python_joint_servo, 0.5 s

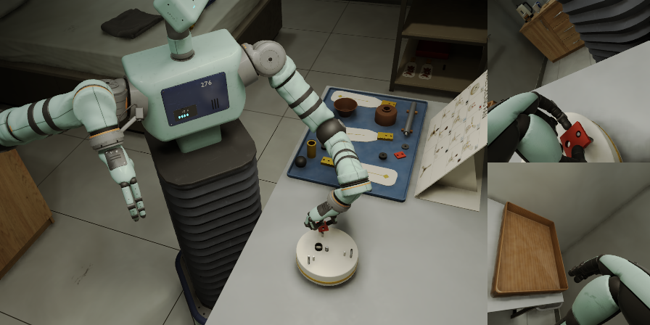R joints 98 80 -59 111 119 -105 88, 471 -241 1282, 0 0 -100, 100 0 0, 81, tips 13 -10 103, 18 89 104, 3 90 105. L joints 31 31 -14 89 115 -129 -25, 428 214 894, -5 12 -99, 21 97 11, 15, tips 14 -17 92, 15 -53 92, 5 -38 53. Torso joints 318. Base. Camera 1167 -215 1938, -71 21 -67, 37 92 -10
right.servo_j([1.709, 1.398, -1.023, 1.933, 2.078, -1.833, 1.530])
right.gripper.move(0.081)
right.move_thumb(0.013, -0.010, 0.103)
right.move_index(0.018, 0.089, 0.104)
right.move_middle(0.003, 0.090, 0.105)
left.servo_j([0.535, 0.538, -0.253, 1.551, 2.010, -2.244, -0.428])
left.gripper.move(0.015)
left.move_thumb(0.014, -0.017, 0.092)
left.move_index(0.015, -0.053, 0.092)
left.move_middle(0.005, -0.038, 0.053)
torso.move(0.318)
base.move(0.000, 0.000, 0.000)

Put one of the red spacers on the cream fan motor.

left.servo_j([0.533, 0.536, -0.251, 1.548, 2.005, -2.243, -0.434])
left.gripper.move(0.000)
left.move_thumb(0.013, -0.021, 0.090)
left.move_index(0.016, -0.043, 0.088)
left.move_middle(0.005, -0.037, 0.053)
